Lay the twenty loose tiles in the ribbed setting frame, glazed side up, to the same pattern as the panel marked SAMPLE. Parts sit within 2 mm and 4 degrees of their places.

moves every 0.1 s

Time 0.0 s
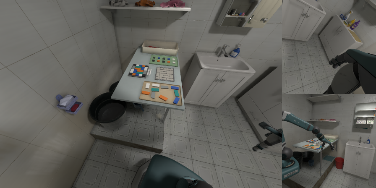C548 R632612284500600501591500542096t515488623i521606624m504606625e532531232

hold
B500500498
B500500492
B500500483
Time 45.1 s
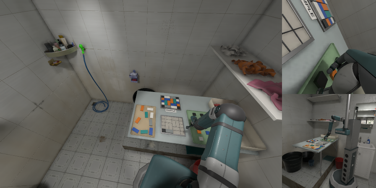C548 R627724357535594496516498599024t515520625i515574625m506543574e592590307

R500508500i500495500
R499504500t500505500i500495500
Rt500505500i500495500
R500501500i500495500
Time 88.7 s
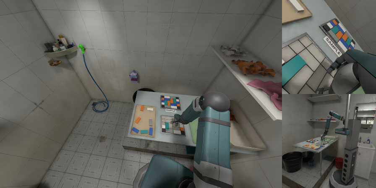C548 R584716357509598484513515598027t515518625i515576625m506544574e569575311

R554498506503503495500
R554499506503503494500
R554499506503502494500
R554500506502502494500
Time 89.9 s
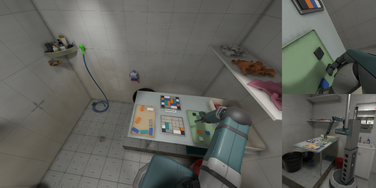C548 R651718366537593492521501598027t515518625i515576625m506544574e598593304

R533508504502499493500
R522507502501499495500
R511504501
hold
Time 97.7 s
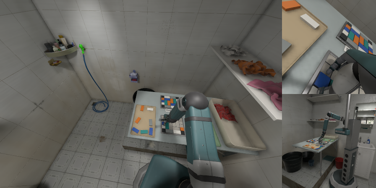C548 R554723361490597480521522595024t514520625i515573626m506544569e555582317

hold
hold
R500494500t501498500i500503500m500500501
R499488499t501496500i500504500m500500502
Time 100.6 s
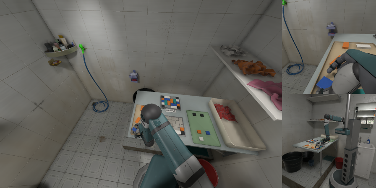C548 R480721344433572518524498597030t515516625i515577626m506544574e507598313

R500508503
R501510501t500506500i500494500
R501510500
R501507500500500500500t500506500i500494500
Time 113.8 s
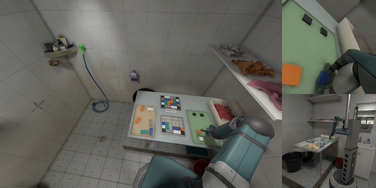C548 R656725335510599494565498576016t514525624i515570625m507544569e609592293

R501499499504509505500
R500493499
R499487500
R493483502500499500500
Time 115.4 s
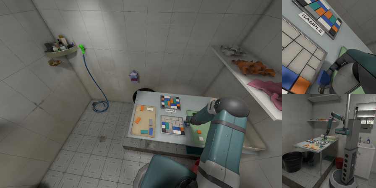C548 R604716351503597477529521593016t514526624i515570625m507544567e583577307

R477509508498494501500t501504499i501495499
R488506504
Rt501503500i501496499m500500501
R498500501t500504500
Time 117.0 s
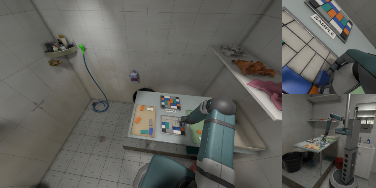C548 R599723354502597475525524594017t515525625i516569625m507544568e581583311

R502500501t500504499i500498500
Rt500502500i500499500
Rt500499500i500502500
Rt500497500i500504500
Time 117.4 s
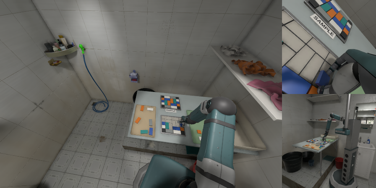C548 R599723354502597475525524594019t515523625i516569625m507544568e581583311

Ri500504500
Ri500501500
Rt500498500m500500502
Ri499500500m500500504
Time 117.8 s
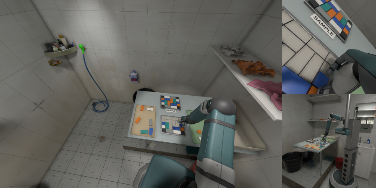C548 R599723354503597475525524594022t515520625i516572625m507544569e581583311

Rm500500505
Ri499502500
Ri500501500m499500503
Rt500500499
hold
R500499500t500498500i500503501
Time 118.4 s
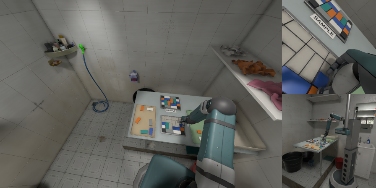C548 R599723354502597475525524594023t515520624i515573625m506543574e581583311

R500494500i500503500
R502489499
R509487496502499498500i500501500
R518487492503499496500
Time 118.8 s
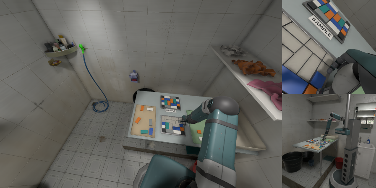C548 R601720354504597476525522594027t515518625i515576625m506544574e581580309

R529489486504498493500
R540491481506497490500
R545495478507497487500
R546500478506497486500
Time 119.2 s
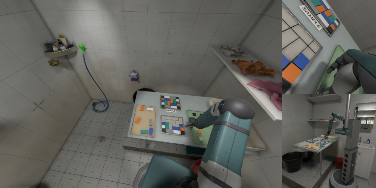C548 R616716347518597484524511596027t515518625i515576626m506544574e588577304

R543505479505497485500
R539509481505497485500
R530511484504498488500
R521510489502499492500
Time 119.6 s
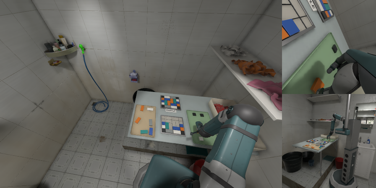C548 R632719339538592492521500598027t515518625i515576626m506544574e597583300

R511506494501500495500
R504502498
hold
R501500500500500500500
R500501500
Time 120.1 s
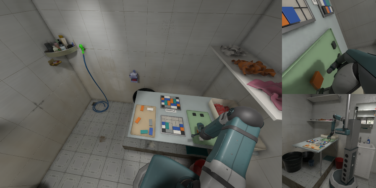C548 R636720338542591493521498598027t515518625i515576626m506544574e599585300

R500507500
R501513500t500506500i500495500
R501513500
R500508500t500506500i500494500
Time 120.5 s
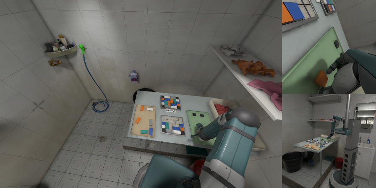C548 R636725338542591493521498598022t515521625i515573626m506544574e600589300

R500504500t500506500i500494500
R500501500t500505500i500494500
Rt501506500i500494500
Rt501504499i500496499
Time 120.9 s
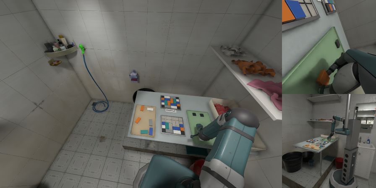C548 R636725338542591493521498598017t514525625i515569626m506544574e601590301

Rt502507498i501493498m500500497
R500500500501503503500
R501499500502507506500t502509498i501492498m500500497
R502499501503510509500t501508499i500493499m500500497
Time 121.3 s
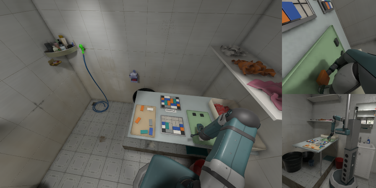C548 R636725338536593492528498596016t515525624i516569625m506544571e601589300

R502499501503512511500t500506499i500494499m500500497
R502499500504513511500m500500497
R502500500504514510500t501506499
R502500500505514510500
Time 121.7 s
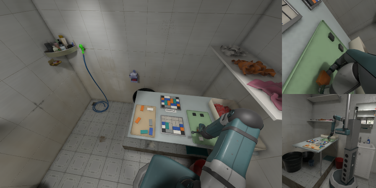C548 R636725338521597492544498590016t514526625i515569626m506544568e602588299

R502500499505514509500
R502500499506514509500
R502500499506514508500
R502500499506514508500
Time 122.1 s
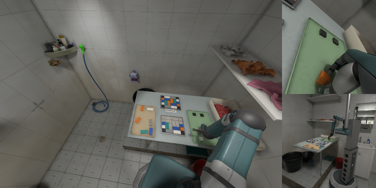C548 R636725338505600498564498577016t514525625i515569626m506544568e603588298

R501500499506514508500
R501500499506512506500
R501499499505509504500
R500494499503505502500
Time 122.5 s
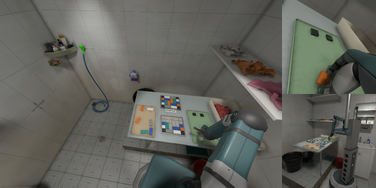C548 R636725338497600506576498565016t515525625i515569626m506544568e603588297

R499487500
R493483502499499501500
R484482506498496501500
R470484512498493502500
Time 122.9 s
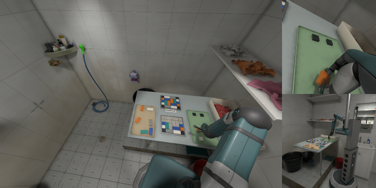C548 R633719339496600505574500567016t515525625i515569626m506544568e600582297

R459487516497491502500
R452491518497489503500
R449494520496489503500
R448496521496488503500
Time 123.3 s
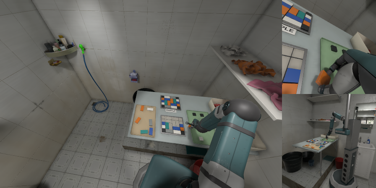C548 R611714347491600499562506579016t515525625i515569626m506544568e590576302

R447497521496488503500t499507499i501493499
R447498521496488502500i501492499
R447500521496487502500t499508498i501491498m500500499
R447501520496487502500t500508498
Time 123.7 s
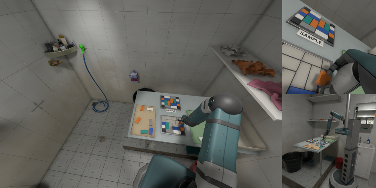C548 R590714356489599491545513588016t513525625i515568626m506544567e577574308

R447502520496488502500t501508498m500501498
R447503521496488502500
R447505520496488502500
R450506519496489501500
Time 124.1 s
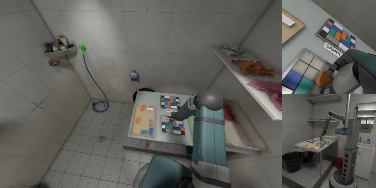C548 R571715363489598484531519593016t514525625i515568626m506545566e564576313

R455507517496490501500
R465508513497493501500
R476508508499495501500
R487505504t501508499i501493499
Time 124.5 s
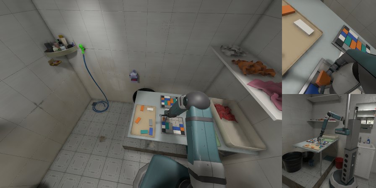C548 R555719368491597478519523595016t514525625i515568626m506545565e555580316

R495502502500499500500t501506499i501494499m500500501
R498500500
Rm500499502
hold
hold
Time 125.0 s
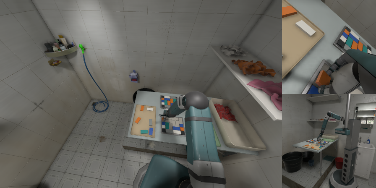C548 R555719369491597478518524595016t514525625i515569626m506544567e554581317

R502503500501502501500
R502507501501503501500
R501508501
R500508500
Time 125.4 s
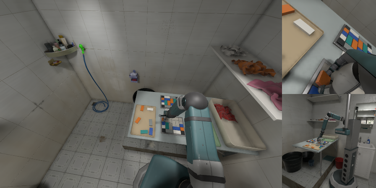C548 R555721369489597479521523595016t514525625i515569626m506543567e555583318

R500506500
R500505500
R501502500
R503501501
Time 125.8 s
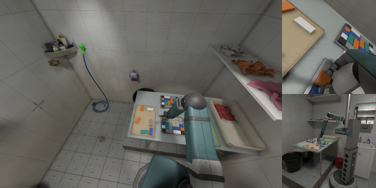C548 R555723369489597479521523595016t514525625i515568626m506543567e555584318

hold
R502500501t500505499i500495499
Rt500502500i500499500
Rt500499500i500501500
